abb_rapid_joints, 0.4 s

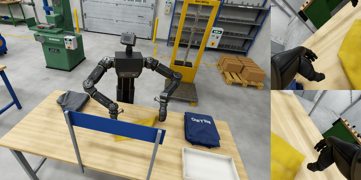R joints 68 37 -90 86 42 -57 63, 598 -150 121, -6 -1 -100, 100 4 -6, 48, tips 12 9 104, 17 70 105, 4 69 105, -11 71 102, -23 72 92. L joints 68 55 -79 99 61 -60 34, 555 235 192, -14 4 -99, -96 25 14, 50, tips 13 -8 105, 18 -71 106, 3 -70 105, -10 -71 102, -23 -73 92. Torso joints 845. Base. Camera 1445 -180 1155, -80 16 -58, 14 99 7
T_ROB_R: MoveAbsJ [67.7,36.6,-90.1,86.4,41.7,-56.5,62.6], vmax, fine, tool0;
T_ROB_R: g_MoveTo 47.9;
T_ROB_R: Set_thumb [12.4,9.2,104.4];
T_ROB_R: Set_index [17.5,69.8,105.4];
T_ROB_R: Set_middle [3.7,69.5,105.4];
T_ROB_R: Set_ring [-10.9,70.6,102.0];
T_ROB_R: Set_little [-23.4,71.9,92.1];
T_ROB_L: MoveAbsJ [68.1,55.0,-79.3,99.4,60.8,-59.9,33.8], vmax, fine, tool0;
T_ROB_L: g_MoveTo 49.8;
T_ROB_L: Set_thumb [12.8,-8.1,104.7];
T_ROB_L: Set_index [17.7,-70.6,105.5];
T_ROB_L: Set_middle [3.5,-70.4,104.9];
T_ROB_L: Set_ring [-10.4,-71.1,102.4];
T_ROB_L: Set_little [-23.3,-73.2,91.9];
Set_torso [844.7];
Set_base [0.0,0.0,0.0];

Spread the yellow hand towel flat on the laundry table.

T_ROB_R: MoveAbsJ [61.9,30.3,-91.2,75.3,36.5,-47.7,62.3], vmax, fine, tool0;
T_ROB_R: g_MoveTo 47.7;
T_ROB_R: Set_thumb [12.3,9.2,104.4];
T_ROB_R: Set_index [17.5,69.7,105.4];
T_ROB_R: Set_middle [3.7,69.3,105.3];
T_ROB_R: Set_ring [-11.0,70.4,101.9];
T_ROB_L: g_MoveTo 50.1;
T_ROB_L: Set_thumb [12.9,-7.8,104.7];
T_ROB_L: Set_index [17.7,-70.7,105.5];
T_ROB_L: Set_ring [-10.5,-70.7,102.4];
T_ROB_L: Set_little [-23.4,-72.4,91.6];
Set_base [0.0,0.1,0.0];
